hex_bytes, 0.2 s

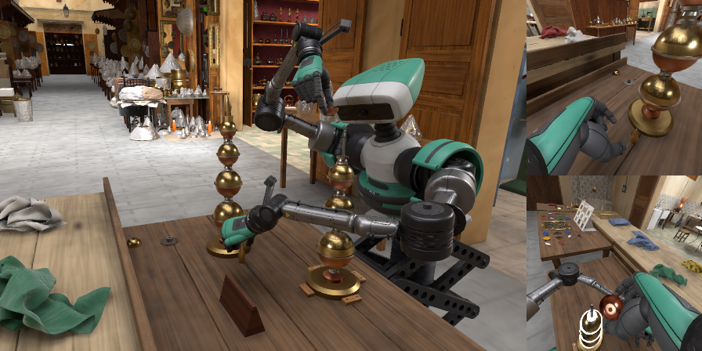R 155 110 946, 38 91 -18, -42 0 -91, 25, tips 14 18 124, 15 73 125, 7 45 62, -10 43 56, -22 42 51. L -58 488 992, 6 82 57, 100 -1 -9, 21, tips 15 -21 125, 15 -72 125, 6 -43 74, -10 -40 66, -21 -39 60. Base. Camera 578, 1 29 96, 100 -2 0

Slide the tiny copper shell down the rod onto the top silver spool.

81580B809800800800E41800800800800800800800800800800800800800800800800800800800800800C74800800800800800800800800800800800800800800800800800800
